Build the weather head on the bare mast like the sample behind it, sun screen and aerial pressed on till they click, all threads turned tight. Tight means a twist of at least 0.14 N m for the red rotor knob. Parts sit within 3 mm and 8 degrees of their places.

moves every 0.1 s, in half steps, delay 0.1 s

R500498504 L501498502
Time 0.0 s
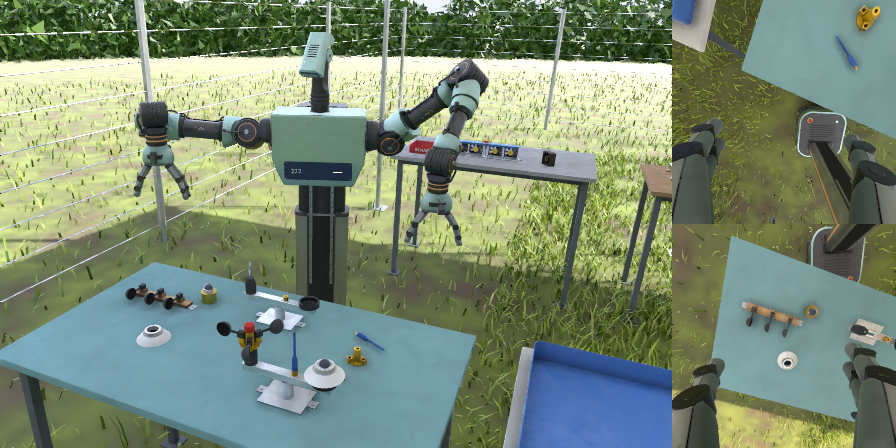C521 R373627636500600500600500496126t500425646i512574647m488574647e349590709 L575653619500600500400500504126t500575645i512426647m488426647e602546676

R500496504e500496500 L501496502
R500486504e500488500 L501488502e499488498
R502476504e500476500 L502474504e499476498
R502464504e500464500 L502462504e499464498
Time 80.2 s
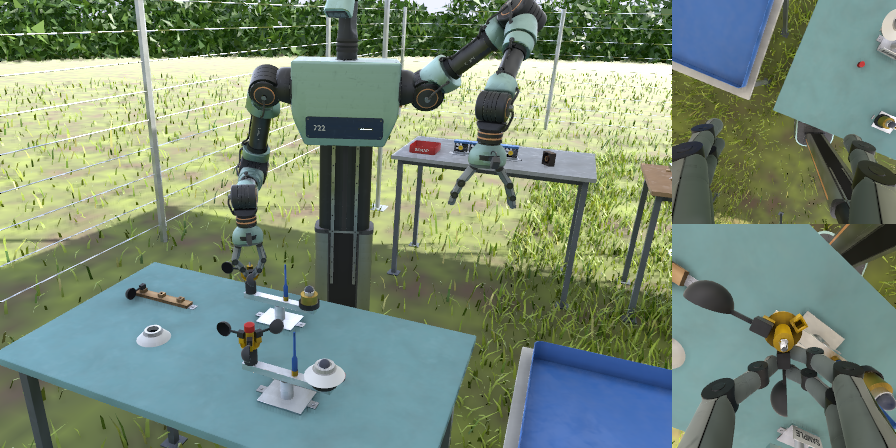C521 R440682616504600496597497524006t500487645i512513646m488507646e433624698 L594608574500600500400500506126t500575645i512426647m488426647e622500630

hold
hold
hold
R497500504t500508497i500493497m500493497
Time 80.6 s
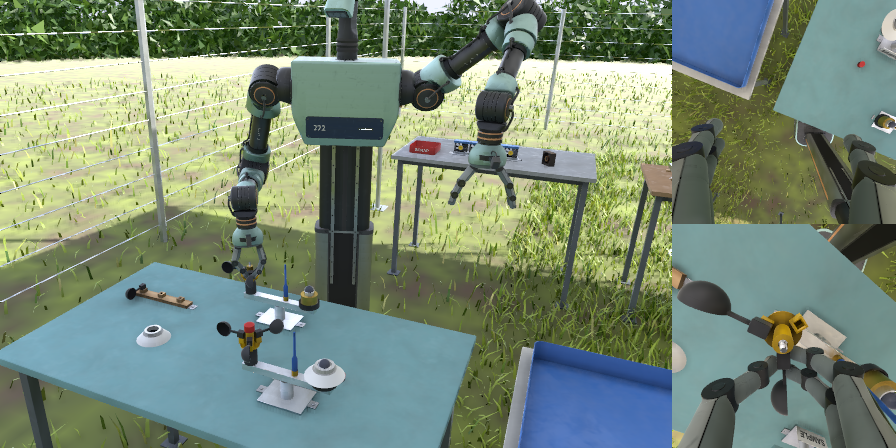C521 R440682616504600496597497523006t500487645i512512646m488507646e433624698 L595608574500600500400500506126t500575645i512426647m488426647e622500630

Rt500499500i500499500m500499500
Rt500498500i500501500m500501500
R499500503t500497500i500503500m500503500
Rt500497500i500504500m500504500
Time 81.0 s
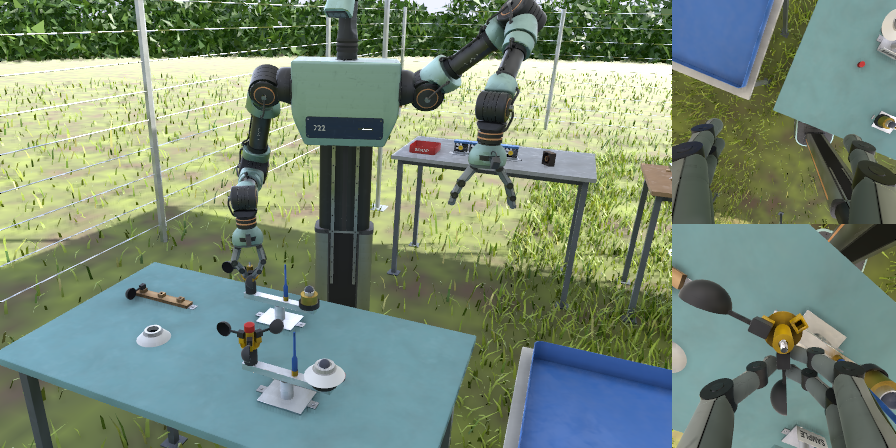C521 R440682616504600497597497523010t500484646i512514646m488509647e433624698 L595608574500600500400500506126t500575645i512426647m488426647e622500630

Rt500494500i500507500m500511500
Rt500496500i500505500
Ri500502500
hold
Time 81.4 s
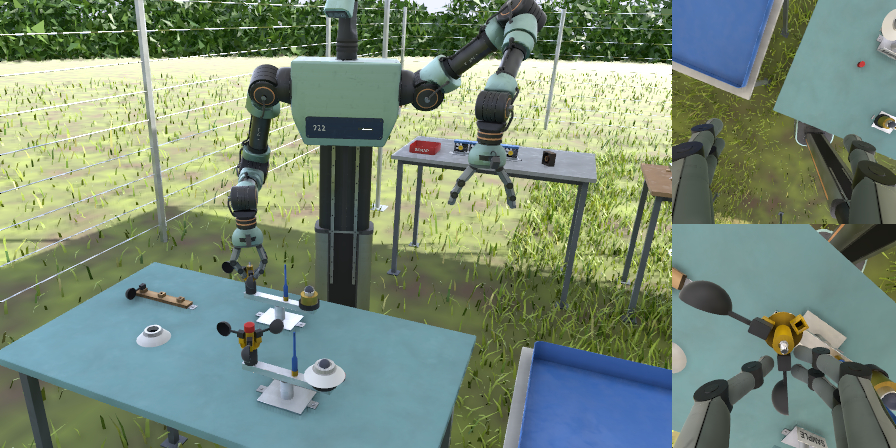C521 R440682617504600497597497523022t500479646i512520646m488518647e433624698 L594608574500600500400500506126t500575645i512426647m488426647e622500630

R499492503
R499482503
R499470503
R496460500
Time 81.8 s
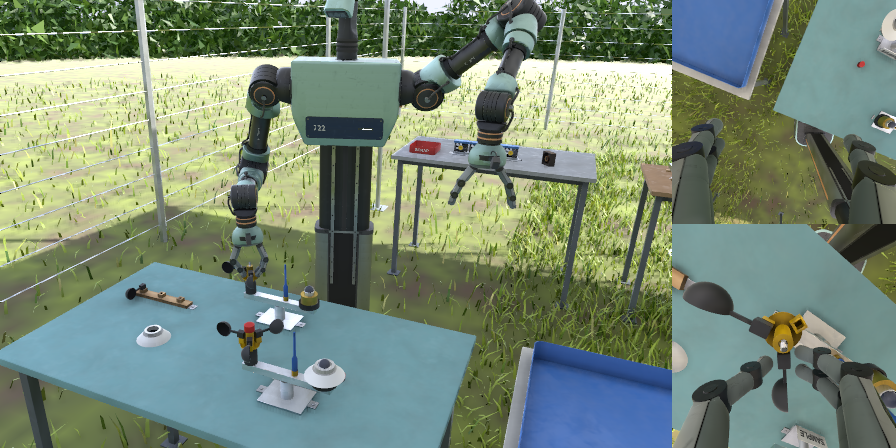C521 R440680617504600496597497523023t500479646i512520646m488520647e432624698 L594608574500600500400500506126t500575645i512426647m488426647e622500630

R479450495500506500500
R458450488501512502500
R431480483502516504500
R408516482504520503500
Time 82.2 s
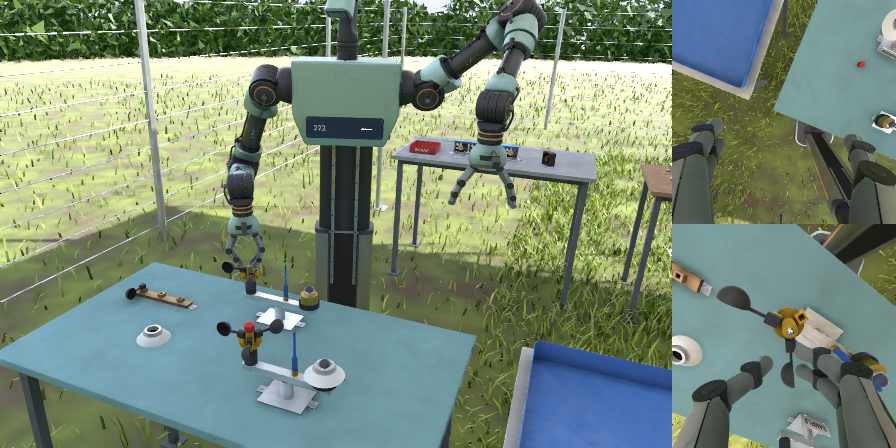C521 R434671615503600496598498518023t500479646i512520646m488520647e415619694 L595608574500600500400500506126t500575645i512426647m488426647e622500630

R399544491503522501500
R403554502502522499500i500501500
R403558516501522497500
R403556525501522497500
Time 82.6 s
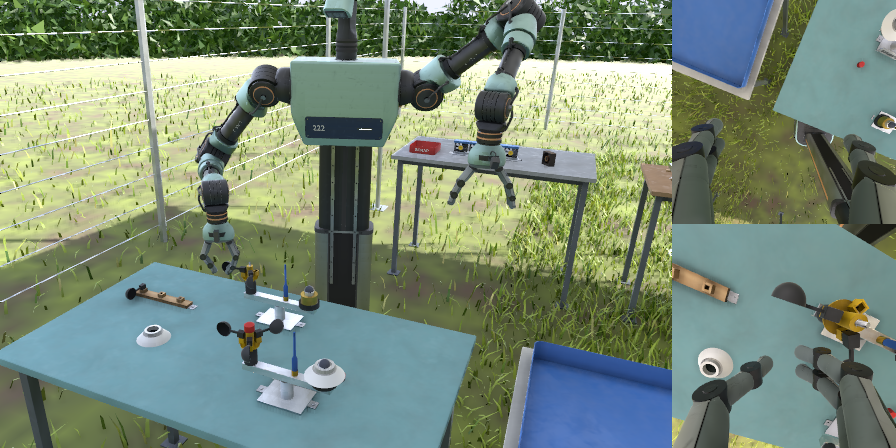C521 R414680613502600499600498502023t500479646i512520646m488520647e395606691 L594608574500600500400500506126t500575645i512426647m488426647e622500631

R404552535501520497500
R404550544501520497500
R406542550501522497500
R406536554501522497500
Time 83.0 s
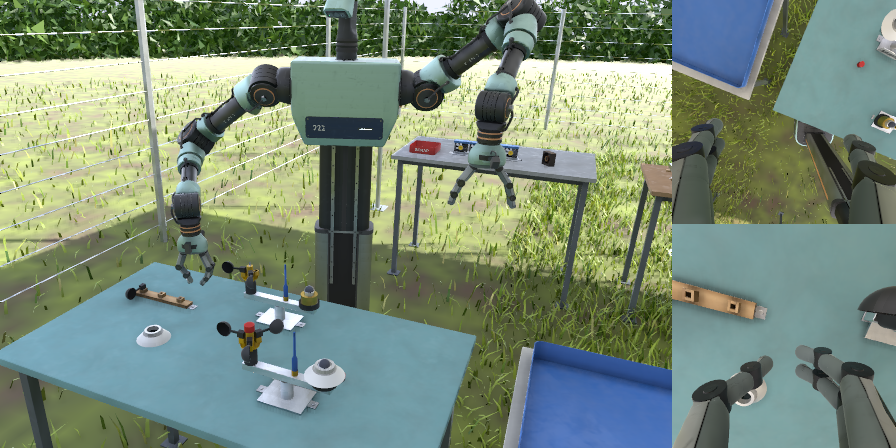C521 R391692622505600499599495484024t500479646i512520646m488520647e385594691 L594608574500600500400500506126t500575645i512426647m488426647e622500630

R406530559500520500500
R405526564500518500500
R409520564501518502500
R405514566500516504500
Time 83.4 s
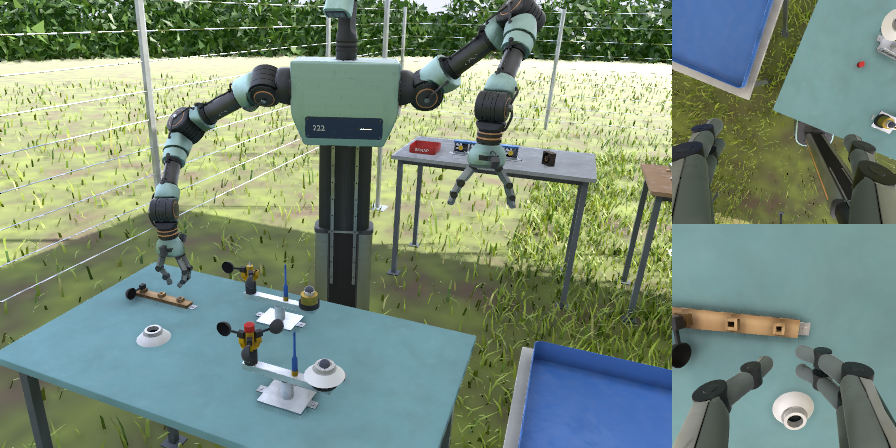C521 R374698632505600499596494473024t500479646i512520646m488520647e380584691 L594608574500600500400500506126t500575645i512426647m488426647e622500630

R405510561501514506500
R405508557501512506500
R413506544503508505500
R427502532502504504500
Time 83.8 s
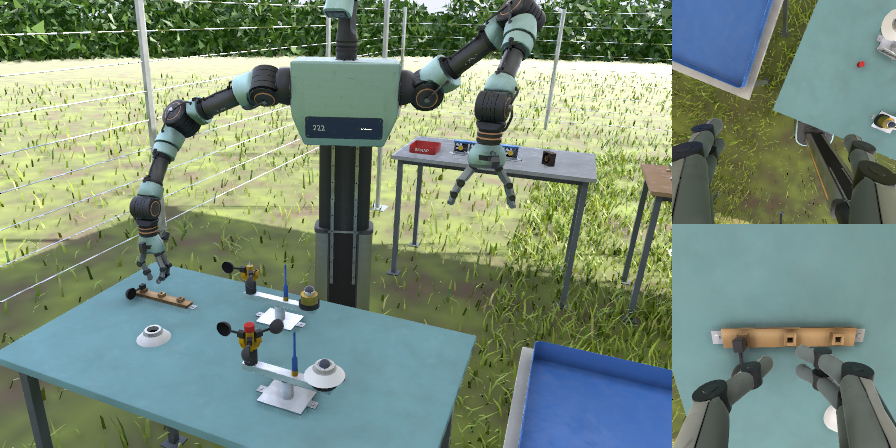C521 R354700645502600499593498463024t500479646i512520646m488520647e378582690 L594608574500600500400500506126t500575645i512426647m488426647e622500630

R447500520
R468500512
R487500505
hold
